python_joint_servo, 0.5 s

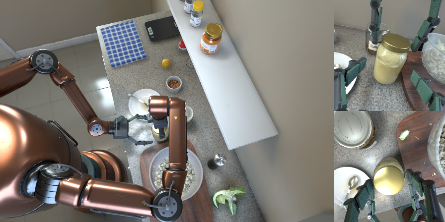R joints 30 80 -21 105 -95 98 78, 443 -417 140, 0 0 -100, -77 -64 0, 90. L joints 92 2 -114 97 -9 -52 -58, 414 -371 88, 48 -78 -41, -85 -53 0, 115. Torso joints 484. Camera 177 -589 1156, 32 17 -93, 47 -88 1
right.servo_j([0.524, 1.403, -0.365, 1.836, -1.655, 1.710, 1.355])
right.gripper.move(0.090)
left.servo_j([1.597, 0.027, -1.983, 1.695, -0.164, -0.913, -1.014])
left.gripper.move(0.115)
torso.move(0.484)

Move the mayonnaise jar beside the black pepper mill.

right.servo_j([0.489, 1.439, -0.344, 1.873, -1.652, 1.649, 0.746])
left.servo_j([1.692, 0.137, -1.938, 1.943, -0.097, -1.022, -1.047])
torso.move(0.482)
